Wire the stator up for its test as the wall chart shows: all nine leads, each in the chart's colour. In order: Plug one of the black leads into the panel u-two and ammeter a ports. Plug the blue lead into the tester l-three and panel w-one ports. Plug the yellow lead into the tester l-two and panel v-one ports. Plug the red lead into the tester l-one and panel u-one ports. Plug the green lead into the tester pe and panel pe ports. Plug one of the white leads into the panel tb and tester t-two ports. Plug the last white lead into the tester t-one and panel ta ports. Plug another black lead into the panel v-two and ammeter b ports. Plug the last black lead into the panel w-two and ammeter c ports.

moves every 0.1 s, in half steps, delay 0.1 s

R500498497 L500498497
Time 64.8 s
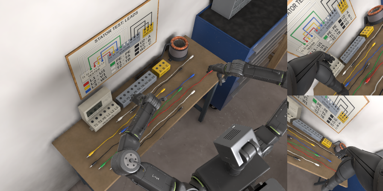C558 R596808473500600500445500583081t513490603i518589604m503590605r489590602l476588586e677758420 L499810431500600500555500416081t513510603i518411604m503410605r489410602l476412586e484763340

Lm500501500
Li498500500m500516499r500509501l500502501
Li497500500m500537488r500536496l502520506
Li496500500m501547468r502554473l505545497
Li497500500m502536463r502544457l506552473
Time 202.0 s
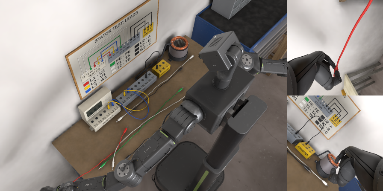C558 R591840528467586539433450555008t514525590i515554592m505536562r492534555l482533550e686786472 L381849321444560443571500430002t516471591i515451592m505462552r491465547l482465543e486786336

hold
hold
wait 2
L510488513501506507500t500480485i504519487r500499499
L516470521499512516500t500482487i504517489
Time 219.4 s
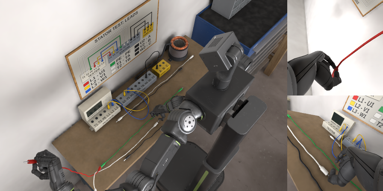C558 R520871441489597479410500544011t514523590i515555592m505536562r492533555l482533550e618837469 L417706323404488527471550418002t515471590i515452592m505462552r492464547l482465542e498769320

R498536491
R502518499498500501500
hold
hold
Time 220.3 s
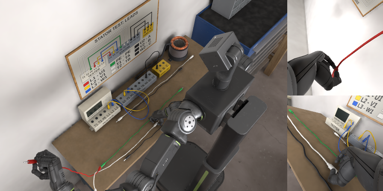C558 R519880438489597478410500543011t514523590i515555592m505536562r492533555l482533550e616837466 L417706323404488527471550418002t515472590i515452592m505462552r492464547l482465542e498769320

R503518500
hold
hold
hold
R503498500t500505500i500495500
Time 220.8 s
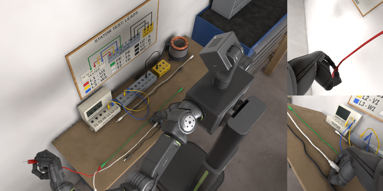C558 R519883438489597478410500543011t514523590i515555591m505536562r492533555l482533550e616837465 L417706323404488527471550418002t515472590i515452592m505462552r492464547l482465542e498769320

R503496500
hold
Rt500502500i501495500
Ri501495500
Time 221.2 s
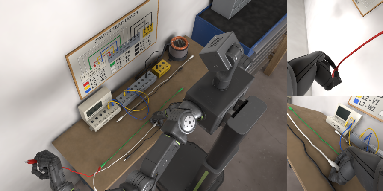C558 R520883438489597478410500543004t514527590i515551592m505536562r492533555l482533550e617837465 L417706323404488527471550418002t515472590i515452592m505462552r492464547l482465542e498769320

R501498502t500497500i500499500
R501492502t501503498i501496497m500500499r500500499l500500499
R501484502t501509495i501492494m500500497r500500498l501500498
R503474500t501513493i502490493r500500497
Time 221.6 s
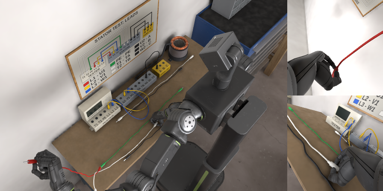C558 R519882438489597478410500543003t515527590i516548591m505536562r492533555l482533550e616837465 L417706323404488527471550418002t515472590i515452592m505462552r492464547l482465542e498769320

R503472500t501511495i502491495m500500497l501500498
R503478500t502512495i502489495m500500497r500500498l501500498
Rr500500498
Ri501488494m500500497r500500498l500500498
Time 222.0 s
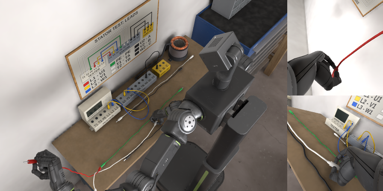C558 R520878438489597478410500543000t514529589i517547591m505536558r492533552l483533547e617837465 L417706323404488527471550418002t515472590i515452592m505462552r492464547l482465542e498769320

Rt502512494r500500498l500500498
hold
Rm500500498r500500498l500500498
hold
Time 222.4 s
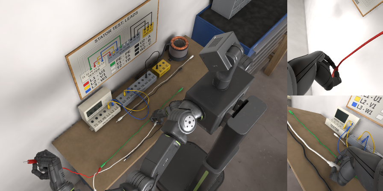C558 R520878438489597478410500543000t514529589i516547591m506536556r492533550l482533545e617837465 L417706323404488527471550418002t515472590i515452592m505462552r492464547l482465542e498769320

hold
Ri502488493m500501498r500501499l500501499
hold
R508498507 L502504503500498500500
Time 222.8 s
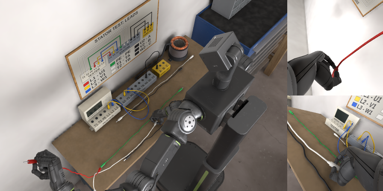C558 R520878438489597478410500543001t514529589i516547591m506537553r492534548l482534543e617837465 L417706323404488527471550418002t515472590i515452592m505462552r492464547l482465542e498769320

R528494526e521496524 L496524508494494499500
R548490546500502500500r500501499l500501500e542492541 L493544513490490497500
R561488559 L492556516486486495500
R563488562500504500500 L491558517485486497500
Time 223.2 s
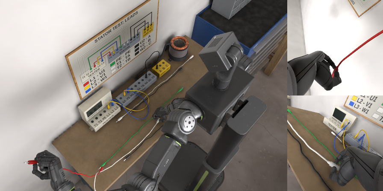C558 R525876444489597478410500544001t514529589i516547591m506538553r492534548l482535543e621837469 L415712324403490523475547415002t515472590i515452592m505462552r492464547l482465542e500771319

R563488562 L489560516485486497500
R562488561r499501500 L488562514485486497500
R561490559502502499500 L488566514486486495500
R559492560500504500500 L489570511486486495500
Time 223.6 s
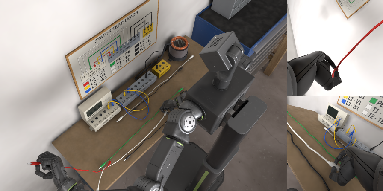C558 R535875453489597478411500545001t514529589i516547591m506538553r492535547l482535543e632833477 L413722326401493516483540410002t515472590i515452592m505462552r492464547l482465542e505778318

R560494558499506498500 L486580508492484496500
R557496554499506498500e553464540 L485590504496484498500
R555498551500506500500e549462538 L486600501499484498500
R552500551500508500500 L484606499500484500500
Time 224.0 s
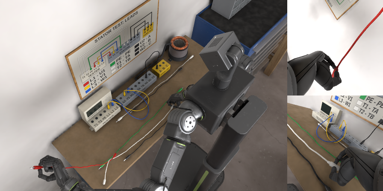C558 R547873465489597478412501548001t514529589i516547591m506538553r491536547l482535543e643827485 L410738327400496505494535407002t515471590i515452592m505462552r492464547l482465542e511785317

R552500551500508500500 L483608498500484500500
R552500551500508500500 L483608498500484500500
R552500551502508499500 L485608497499484498500t500487493i503513491
R552500551502508499500 L485608497499484498500
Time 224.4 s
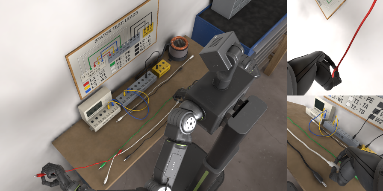C558 R555873473488597479415500552001t514529589i516547591m506538553r491536547l482535543e652820490 L407756326400495496502536407002t515472590i515452592m505462552r492464547l482465542e515796320

R551500549500508500500 L485608497499484498500
R548500546500508500500 L484608495500484497500
R543500543500506500500 L484606495504484495500
R539500538500504500500 L482604493507484489500
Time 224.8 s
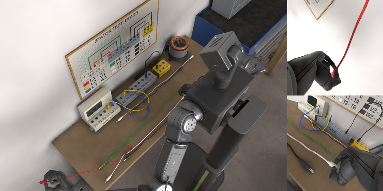C558 R565873483487597480418500557001t514529589i516547591m506538553r491536547l482535543e660811494 L403778325401496484513536408002t514471590i515452592m505462552r492464547l482465542e517806326

R537500535500504500500 L483602491510484487500
R536500533500506500500 L484602489510484487500
R533500533e516464518 L484602489510484487500
R532502531502504499500e515464519 L484602489509482485500
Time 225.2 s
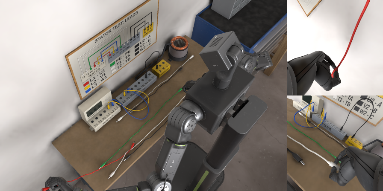C558 R571873489486597480419500559001t514529589i516547591m506538553r491536547l482535543e665804498 L399798323403504475525540412002t514471590i515452592m505462552r492464547l482465542e518813332

R532500531502504499500 L483602491511482484500
R533500533500506500500t503512494r500501499 L481602489510482487500
R534500531 L481600489510484487500t503488494
R536500533500504500500 L483596488508484484500
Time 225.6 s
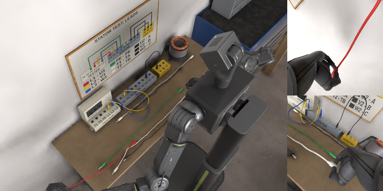C558 R576873494486597481421500561001t515529589i516547591m506538553r491536547l482535543e667798501 L396814321407513466536542417002t513471590i515452592m505462552r492464547l482465542e515817339

R536502533500504500500 L483588488503486478500
R538502536500504500500 L481584485499486473500
R539502538500504500500 L481578485497488470500
R539502538500504500500 L481576485496488468500
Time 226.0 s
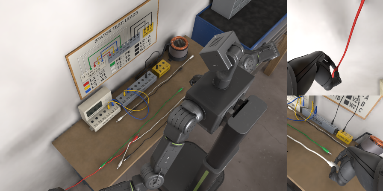C558 R582873500485597481422500563001t515529589i516547591m506538553r491536547l482535543e670791503 L393832318413525458549539422002t515472590i515452592m505462552r492464547l482465542e511818343

R539502538500504500500 L482566486496488468500
R543504540 L483556488496488472500
R545504541502502499500 L489540489498492481500
R545504541502502499500 L494526492
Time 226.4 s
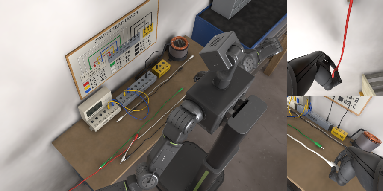C558 R590874508485597481424500565001t515529590i516547591m506538553r491536547l482535543e672784505 L389846315423540450562526425002t515472590i515452591m505462552r492464547l482465542e505814342

R543502543
R544504544500502500500e505466509
R544504544
R546504543500502500500
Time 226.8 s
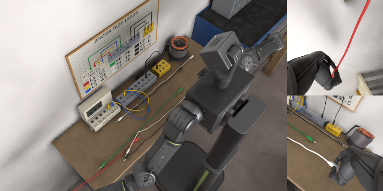C558 R597874515485597482424500565001t515529590i516547591m506538553r491536547l482535543e673777507 L388849315424542450563524426002t515472590i515452591m505462552r492464547l482465542e502812343

R546502543
R546502543
R544502544502502499500
R544504544
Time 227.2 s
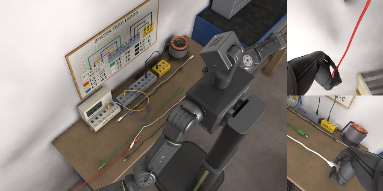C558 R605875523484597481425501566001t515529589i516547591m506538553r491536547l482535543e674774505 L388849315424542450563524426002t515472590i515452591m505462552r492464547l482465542e502812343

R544504544
R546504543500502500500
R546502543
R546502543
